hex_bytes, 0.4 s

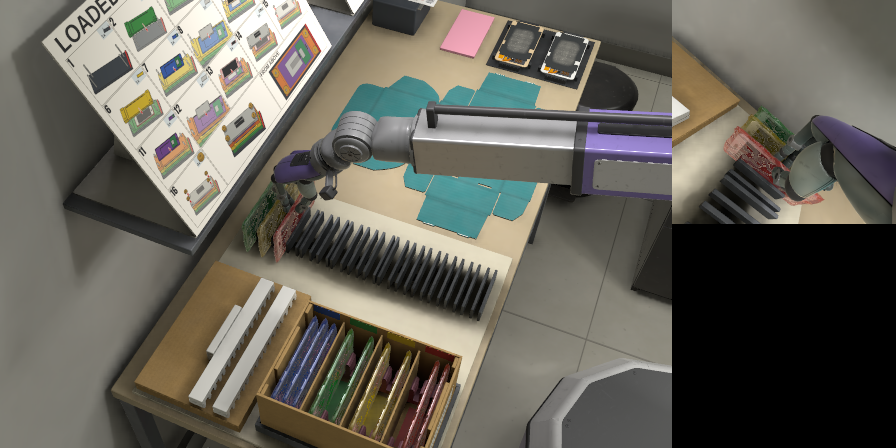R -82 1114 957, 0 100 0, -93 0 36, 4, tips 15 38 121, 23 58 122, 6 57 123, -8 30 75, -17 31 65. Base. Camera 1205, 0 77 63, 100 0 0

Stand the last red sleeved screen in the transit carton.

8127E766D800800800FFF8008008008008008008008008008027F47D87FE7F17CE800800800
